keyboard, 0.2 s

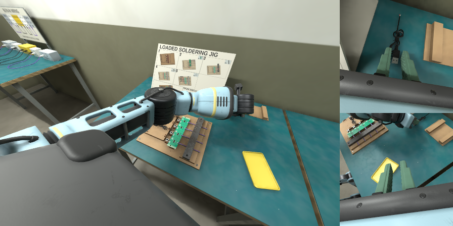R 441 230 141, -48 65 59, 78 0 63, 17. L 332 422 457, 29 69 66, 91 0 -41, 21. Base. Head 36 45. Camera 448, 0 71 70, 100 0 0

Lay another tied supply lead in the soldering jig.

L> d1 f7 w2
